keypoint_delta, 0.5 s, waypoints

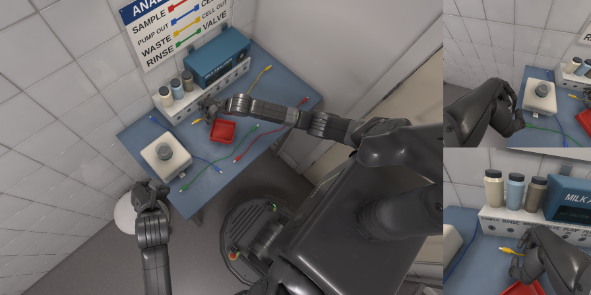R -68 924 512, -42 88 -23, -48 0 88, 10, tips 18 29 107, 18 64 107, 6 44 75, -10 40 66, -22 39 60. L -186 759 183, 31 80 52, 94 -17 -29, 9, tips 17 -30 106, 18 -64 108, 6 -44 75, -10 -40 67, -22 -39 60. Base. Camera 958, 1 93 38, 100 -1 0

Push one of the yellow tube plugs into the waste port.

R498496504503500497505500487t500500499i500500500m500501500r500501500l500500500 L501501499494500503502498501t500501500i500499500m500500500r500500499l501500499 B500499500
